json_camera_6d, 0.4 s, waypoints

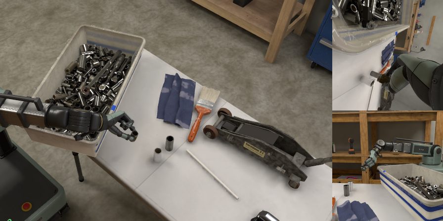R -124 88 1435, 75 58 32, 18 -64 75, 9, tips 15 30 124, 15 64 125, 7 45 63, -10 43 56. Camera 2061, 5 -63 -77
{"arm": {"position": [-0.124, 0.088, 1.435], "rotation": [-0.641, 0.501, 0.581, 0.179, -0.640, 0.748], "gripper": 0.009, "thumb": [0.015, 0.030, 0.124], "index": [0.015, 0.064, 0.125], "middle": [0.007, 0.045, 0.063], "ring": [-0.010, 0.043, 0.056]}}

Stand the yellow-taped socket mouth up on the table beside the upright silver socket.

{"arm": {"position": [-0.097, 0.184, 1.467], "rotation": [-0.485, 0.499, 0.718, 0.255, -0.705, 0.662], "gripper": 0.000, "thumb": [0.017, 0.048, 0.118], "index": [0.018, 0.046, 0.119], "middle": [0.007, 0.045, 0.063], "ring": [-0.010, 0.042, 0.056]}}
